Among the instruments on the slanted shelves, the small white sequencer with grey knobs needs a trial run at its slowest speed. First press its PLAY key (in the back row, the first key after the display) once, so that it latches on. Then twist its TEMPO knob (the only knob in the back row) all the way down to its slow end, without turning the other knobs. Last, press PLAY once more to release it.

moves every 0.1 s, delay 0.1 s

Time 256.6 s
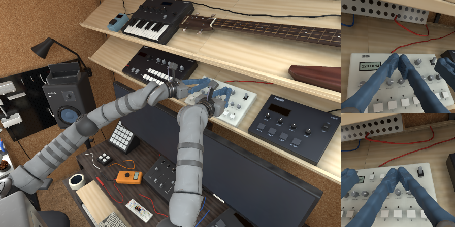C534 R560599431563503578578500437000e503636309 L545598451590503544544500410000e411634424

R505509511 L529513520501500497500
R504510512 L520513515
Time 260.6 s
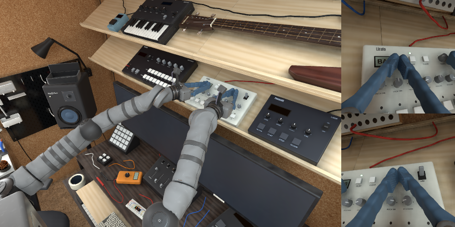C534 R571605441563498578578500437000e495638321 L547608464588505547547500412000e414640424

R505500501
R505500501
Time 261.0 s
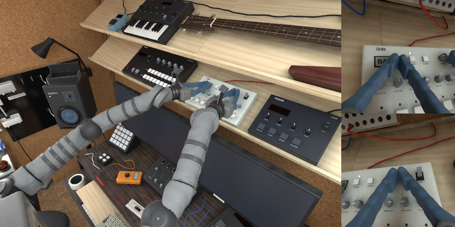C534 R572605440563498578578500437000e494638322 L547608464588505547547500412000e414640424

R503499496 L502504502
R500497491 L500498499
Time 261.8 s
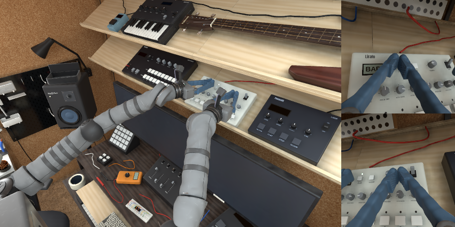C534 R567603430563498577577500437000e504639309 L552603459589502545545500411000e418637420

hold
hold
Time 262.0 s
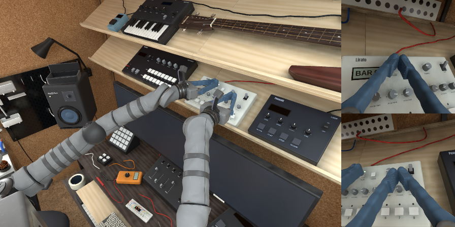C534 R564602426563498577578500437000e507639303 L555602458590501544544500410000e421637415

R499500499
hold
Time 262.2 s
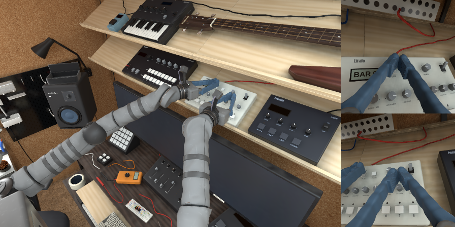C534 R564602426563498578578500437000e508640301 L555602458590500544544500410000e422637414

hold
L501503501
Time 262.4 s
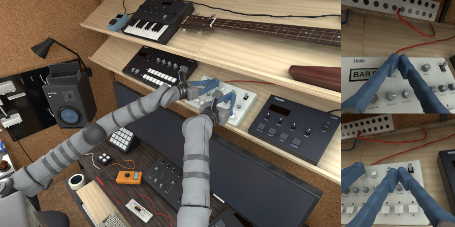C534 R564602426563498578578500437000e508639301 L555602458590500544544500410000e422637414

L502506502
L504509503
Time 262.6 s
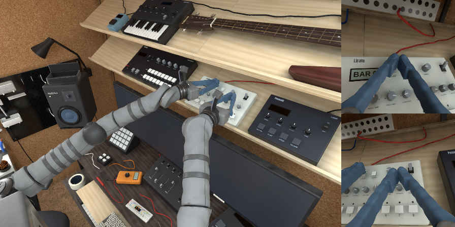C534 R564602426563498578578500437000e508639301 L556603458590500544544500410000e422637414

L505510504
L504508504
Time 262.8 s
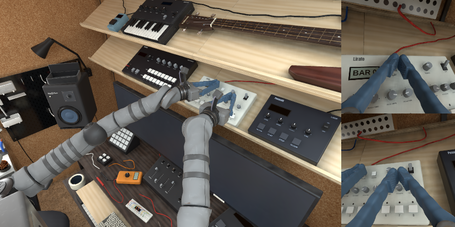C534 R564602426563498578578500437000e508639301 L556604458590500544544500410000e423638414

hold
hold
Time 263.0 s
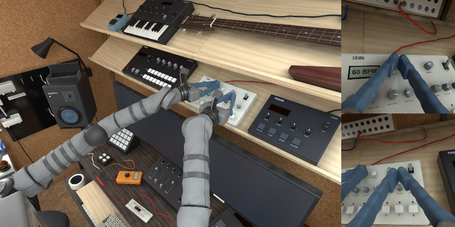C534 R564602425563498578578500437000e508639301 L557605459590500544544500410000e423638413

hold
R498500496499500501500 L498498499499500501500
R495500490498500501540 L494492495499500502540
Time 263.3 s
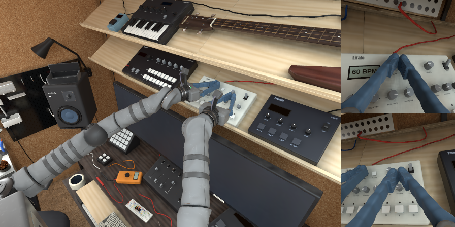C534 R564602425563498578578500437000e508639301 L557605459590500544544500410000e423638413

R490500482498500502540 L482488488499500502540
R486500475498500502540 L468486481499500502540
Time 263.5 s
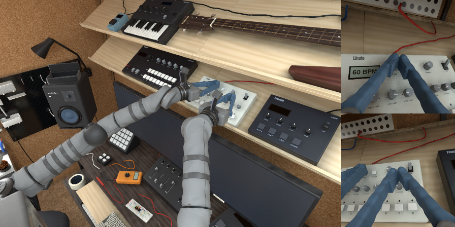C534 R563602424563499578578500437000e508639300 L556604458590501544544500410000e423638414

R483500470498500502540 L454488477499500502540
R481499468497500502540e509492466 L446492474499500502540
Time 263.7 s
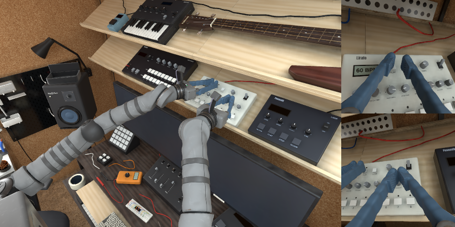C534 R560602420563501578578500437002e510639296 L550601455590502544544500410026e419637418

R480500467497500502540e508490466 L440497473499500503540
R480500468497500502540 L436500473498500503540
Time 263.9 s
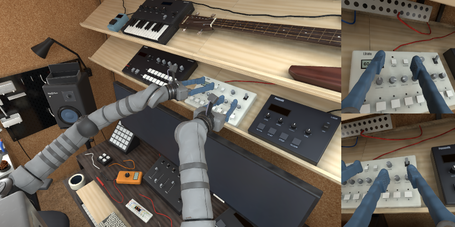C534 R557602415563502578578500437047e511638291 L541600451590503544544500410058e411636426

R480500471498500502540 L435503474499500502540e443493531
R482500474498500501540 L438505476499501502533
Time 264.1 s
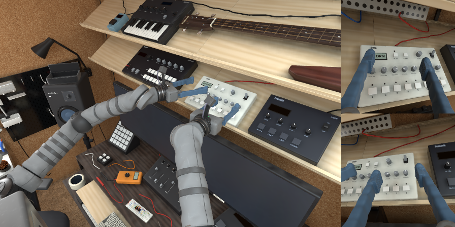C534 R554602409563504578578500437081e512636285 L531600447589504545545500411098e402635432

R485500480499500501535 L446507480
R489500485 L456506484
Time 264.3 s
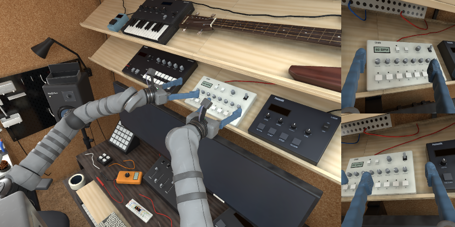C534 R550602405563505577578500437123e513635279 L519601443590504544544500410124e389634439

R494500491 L472505490
hold
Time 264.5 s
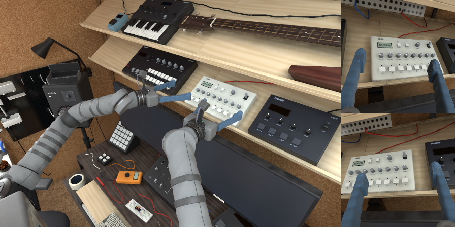C534 R549602403563505577578500437124e513635278 L514602441590505544544500410124e386635440

L495501498
hold
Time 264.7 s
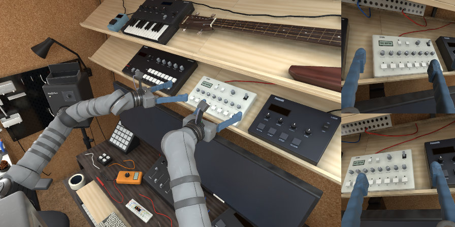C534 R548602402563505577578500437124e513635277 L512602440590505544544500410124e384635441

hold
hold
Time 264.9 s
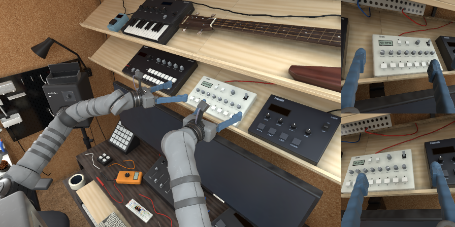C534 R548602402563505577578500437124e513635277 L511602440590506544544500410124e383635441

hold
hold
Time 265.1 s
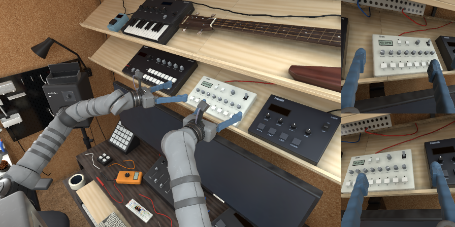C534 R548602402563505577578500437124e513635277 L511602440590506544544500410124e383635441

hold
hold
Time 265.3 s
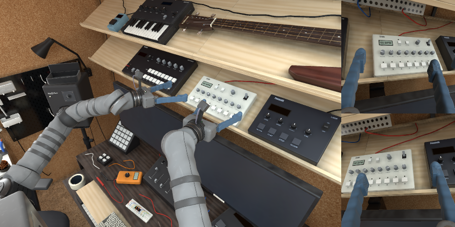C534 R548602402563505577578500437124e513635277 L511602440590506544544500410124e383634441

hold
hold
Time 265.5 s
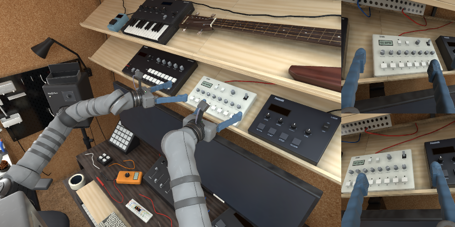C534 R548602402563505577578500437124e513635277 L511602440590506544544500410124e383634441

done
